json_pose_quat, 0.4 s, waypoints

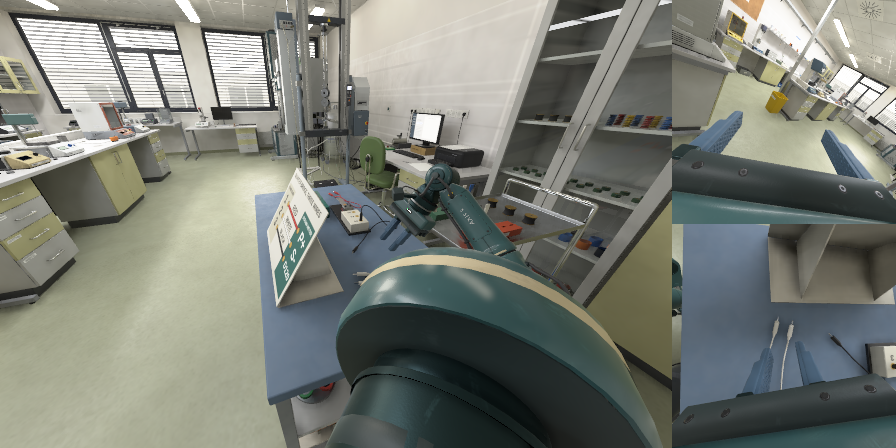R 218 -599 151, 45 22 -87, 81 -51 29, 32. L 323 462 241, 99 11 -7, 13 -94 31, 110. Base. Head -59 29. Camera 76 -78 495, 45 -75 -49, -86 -52 0
{"right": {"position": [0.218, -0.599, 0.151], "rotation": [0.023, 0.830, 0.496, 0.255], "gripper": 0.032}, "left": {"position": [0.323, 0.462, 0.241], "rotation": [0.069, 0.714, 0.157, 0.679], "gripper": 0.110}, "base": [0.000, 0.000, 0.000], "head": [-1.029, 0.507]}

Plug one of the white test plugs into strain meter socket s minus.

{"right": {"position": [0.210, -0.598, 0.128], "rotation": [-0.050, 0.857, 0.392, 0.331]}}
